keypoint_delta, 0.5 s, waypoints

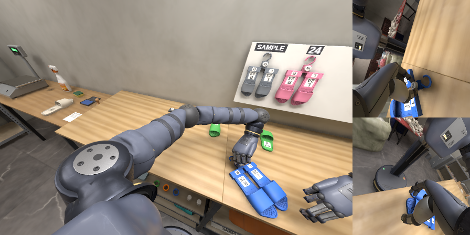R 438 460 101, -4 99 10, -92 0 -38, 61, tips 15 8 124, 23 85 125, 6 85 125, -10 40 66, -21 39 60. L 293 506 282, 18 93 -31, 84 1 55, 9, tips 16 -30 124, 15 -63 126, 7 -44 66, -10 -42 59, -22 -40 54. Base. Head 48 40. Camera 536, 0 64 77, 100 0 0

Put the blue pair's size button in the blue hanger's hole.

R500500500t500500500i500500500m500500500r500500500l500500500 L501492501506500503494500496t501504500i500495500m500500502r500501502l500500500 B500500500 E499500
